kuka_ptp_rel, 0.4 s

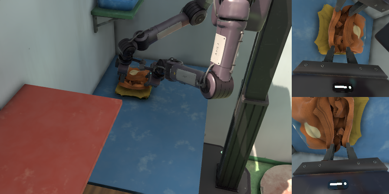R joints 26 -4 -44 53 -2 -75 -141, 524 -25 96, 17 -20 -97, -6 98 -21, 34. L joints -1 21 -52 89 -1 -33 72, 399 -26 99, 48 -43 -77, 6 -85 52, 34. Torso joints 933. Base. Camera 136 1156 987, 17 -75 -64, -97 -24 2

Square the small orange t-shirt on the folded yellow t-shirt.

R: PTP_REL {A1 -1.67, A2 2.12, A3 0.68, A4 6.48, A5 -0.86, A6 -3.20, A7 0.17}
L: PTP_REL {A1 -0.24, A2 0.75, A3 0.02, A4 3.92, A5 -0.29, A6 -4.46, A7 -0.45}
